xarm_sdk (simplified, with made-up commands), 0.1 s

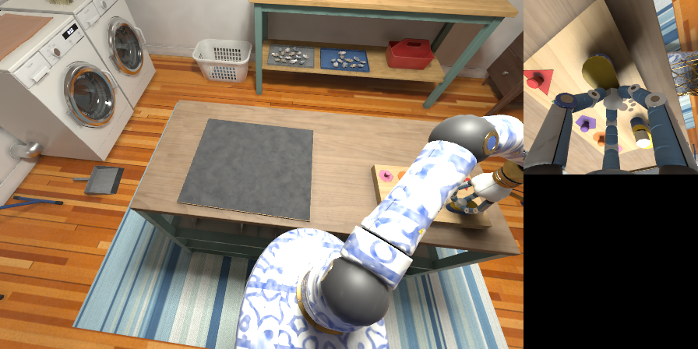R 399 -475 89, 1 -1 -100, -50 87 -1, 22, tips 0 -16 146, 18 9 146, -17 12 146. Base. Camera 8 159 777, 52 6 -85, 12 -99 0
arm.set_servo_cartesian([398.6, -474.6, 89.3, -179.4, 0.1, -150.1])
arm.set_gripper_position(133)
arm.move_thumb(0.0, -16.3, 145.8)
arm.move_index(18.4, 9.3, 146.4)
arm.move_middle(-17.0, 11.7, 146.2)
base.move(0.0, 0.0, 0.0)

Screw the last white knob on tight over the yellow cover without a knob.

arm.set_servo_cartesian([398.1, -474.3, 88.5, -179.4, 0.1, -149.9])
arm.set_gripper_position(0)
arm.move_thumb(0.0, -3.3, 139.3)
arm.move_index(-0.7, 1.3, 136.9)
arm.move_middle(0.0, 2.6, 137.2)
